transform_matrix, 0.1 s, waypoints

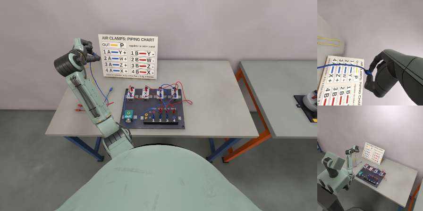R 736 326 350, 70 -42 -58, 64 73 24, 0, tips 23 43 128, 27 69 131, 8 54 76, -13 51 67. Base. Head 0 56. Camera 101 0 811, 56 0 -83, 0 -100 0
matrix: -0.329 0.637 0.698 0.736 0.537 0.734 -0.416 0.326 -0.777 0.238 -0.583 0.350; gripper: 0.000; thumb: 0.023 0.043 0.128; index: 0.027 0.069 0.131; middle: 0.008 0.054 0.076; ring: -0.013 0.051 0.067
base: 0.000 0.000 0.000
head: 0.001 0.977

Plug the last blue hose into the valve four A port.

matrix: -0.230 0.679 0.697 0.728 0.542 0.685 -0.487 0.330 -0.808 0.266 -0.526 0.395; thumb: 0.024 0.052 0.125; index: 0.027 0.057 0.124; ring: -0.013 0.051 0.068
head: -0.002 0.977
